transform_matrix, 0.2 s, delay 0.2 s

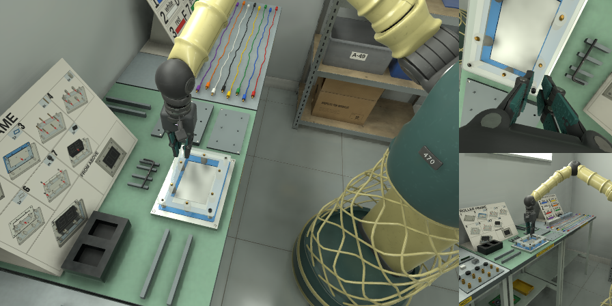R 744 -299 928, -1 1 -100, 89 -45 -1, 18. Base. Camera 843 234 1568, -26 -57 -77, -94 34 6
matrix: 0.450 0.893 -0.011 0.744 0.893 -0.450 0.007 -0.299 0.002 -0.013 -1.000 0.928; gripper: 0.018
base: 0.000 0.000 0.000

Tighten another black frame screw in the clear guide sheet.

matrix: 0.235 0.972 -0.004 0.741 0.972 -0.235 0.007 -0.298 0.005 -0.006 -1.000 0.928
